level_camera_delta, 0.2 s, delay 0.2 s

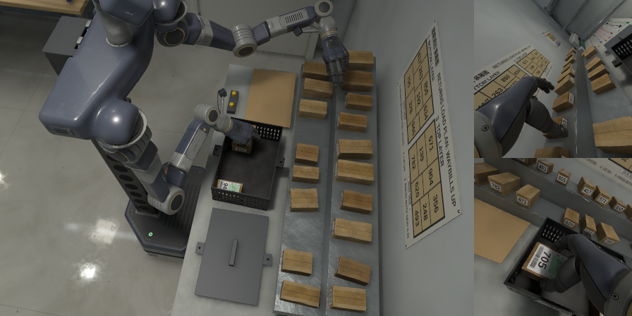R 30 1205 749, 6 97 25, 98 -1 -22, 70, tips 16 6 124, 23 90 125, 6 90 126, -10 43 56, -22 42 51. L 350 1032 884, 24 86 -46, -7 48 87, 90, tips 15 6 124, 23 -99 125, 7 -99 126, -10 -40 66, -22 -39 59. Base. Camera 1312, 0 88 47, 100 0 0

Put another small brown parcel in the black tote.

R500499500500500500485t500513500i499492500m500495500r500500500l501500500 L520504527520500472499t500500500i500500500m500500500r500500500l500500499 B500500500
